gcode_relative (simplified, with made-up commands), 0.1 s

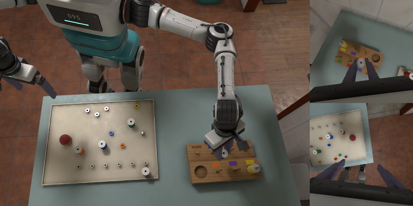R 435 -68 244, 0 0 -100, 0 -100 0, 128. L 477 654 170, 23 25 -94, 75 -66 1, 31. Base. Camera 691 455 1030, -37 -10 -92, -25 97 0

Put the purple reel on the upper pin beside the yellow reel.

T2 G91 G1 X6.6 Y19.6 Z3.3 A0.0 B0.0 C-0.2 S26.8
